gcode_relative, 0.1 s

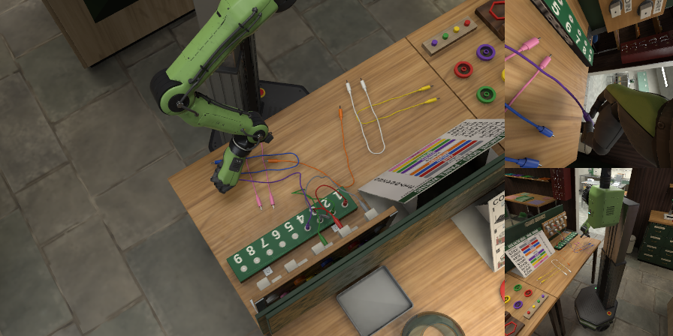R -65 -459 905, -64 -2 -76, 12 -99 -7, 1, tips 18 35 106, 18 58 107, 7 45 63, -10 43 55. Base. Camera 236 -1007 2512, -12 35 -93, 98 18 -6

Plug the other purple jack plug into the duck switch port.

G91 G1 X20.3 Y8.5 Z9.5 A2.9 B2.3 C5.2 S0.0
